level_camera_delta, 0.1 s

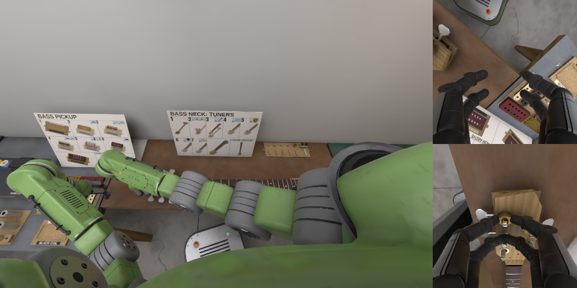R -301 729 230, 21 98 -1, 2 0 100, 14, tips 18 -15 146, 18 16 146, -18 6 143, -18 -7 143. L -490 658 157, 1 100 0, -78 0 -63, 55, tips 19 36 147, 18 -36 147, -18 -36 147, -18 35 147. Base. Head -16 57. Camera 792, 0 84 54, 100 0 0

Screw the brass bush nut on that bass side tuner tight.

R498500494501547500486t500511495i500483493m500493497r500508497 L500500500500500500499i500500500m500500500r500500500
